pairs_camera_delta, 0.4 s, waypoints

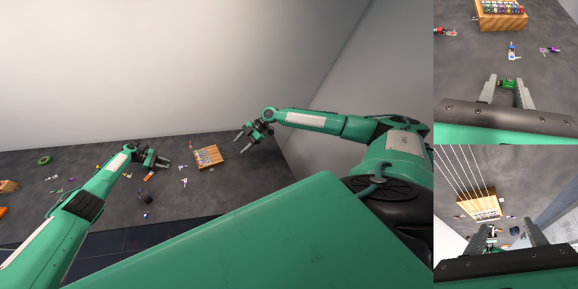R 117 6 735, -59 66 46, 37 73 -58, 66. L -295 118 856, 84 35 42, -2 78 -62, 34. Base. Head -22 51. Camera 759, 0 -62 -78

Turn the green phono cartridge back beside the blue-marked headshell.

R: position x=+0 y=+0 z=+1 | L: position x=+0 y=+1 z=+1 rotation rx=-0.1 ry=-0.5 rz=+0.1 grip=+15 | base forward=+0 left=+0 turn_left=+0.0 | head pan=+0.4 tilt=-0.3
